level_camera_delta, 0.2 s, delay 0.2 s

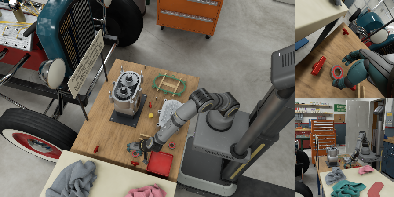R -61 1276 510, 0 100 0, -90 0 45, 53, tips 12 7 104, 20 72 105, 5 72 105. Base. Camera 2028, 1 83 56, 100 -1 0

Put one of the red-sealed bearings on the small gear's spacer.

R500520500500500500489t500506500i500495500m500494500 B500500500
